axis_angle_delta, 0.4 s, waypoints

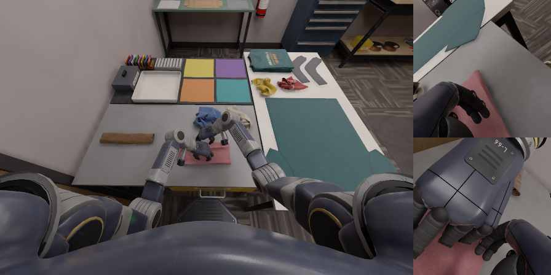R 483 6 798, 0 0 -100, 0 100 0, 33, tips 15 23 124, 23 71 125, 7 71 125, -10 40 66, -22 39 60. L 386 20 799, 0 0 -100, 0 100 0, 33, tips 15 -23 124, 23 -71 125, 6 -71 125, -10 -40 66, -21 -39 60. Base. Head 0 60. Camera 100 0 1529, 50 0 -87, 0 -100 0

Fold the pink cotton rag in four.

right position: -0.2 0.7 -1.6; rotation: 0.12 0.11 -0.99 0.4; gripper: 3.4; thumb: 0.0 0.0 0.0; index: 0.0 0.0 0.0; middle: 0.0 0.0 0.0; ring: 0.0 0.0 0.0; little: 0.0 0.0 0.0
left position: -0.3 -0.7 -1.7; rotation: -0.96 -0.23 0.13 0.1; gripper: 3.3; thumb: 0.0 0.0 0.0; index: 0.0 0.0 0.0; middle: 0.0 0.0 0.0; ring: 0.0 0.0 0.0; little: 0.0 0.0 0.0
base: 0.0 0.0 0.0
head: 0.1 0.0
